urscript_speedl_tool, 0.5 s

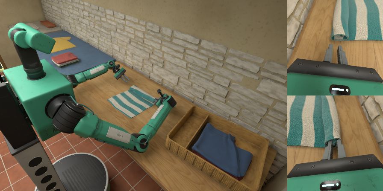R 138 864 1040, -35 57 75, 65 -43 63, 14. L -113 860 1300, 74 57 -37, -65 44 -63, 15. Base. Camera 915, 2 62 79, 100 -4 0

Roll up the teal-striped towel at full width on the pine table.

speedl(in_tool([-0.005, 0.002, -0.016, 0.00, 0.00, 0.00]), a=5) # right
rq_move(223) # right
speedl(in_tool([-0.005, -0.001, -0.016, 0.00, 0.00, 0.00]), a=5) # left
rq_move(221) # left
set_base([0.000, 0.000, 0.000])
